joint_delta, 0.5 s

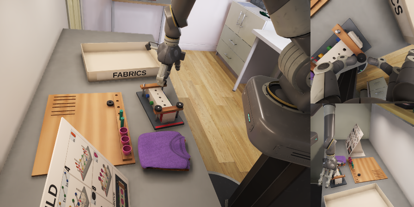R joints -9 40 -46 122 38 44 14, 446 -226 84, 0 0 -100, -11 -99 0, 27, tips 0 -26 158, 30 125 157, 0 24 160, -30 123 159. Torso joints 772. Camera 367 574 588, 10 -77 -62, -96 -23 14

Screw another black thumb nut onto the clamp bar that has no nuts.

R501500500501500500496490t500504500i500500501m500495500r500502498
